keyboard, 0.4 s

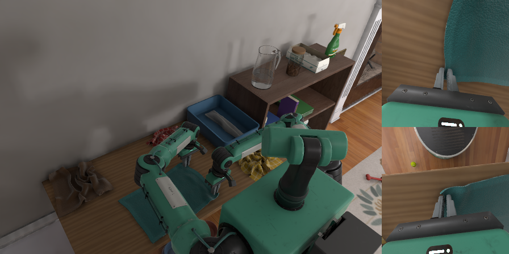R 152 1143 865, -7 100 -5, -75 -8 -65, 8. L 21 1143 1027, -5 100 -4, -76 -6 -65, 9. Base. Camera 1158, 3 66 75, 100 -4 0

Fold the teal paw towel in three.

R> a3 r1 s2 x3 L> a3 r1 s2 x3
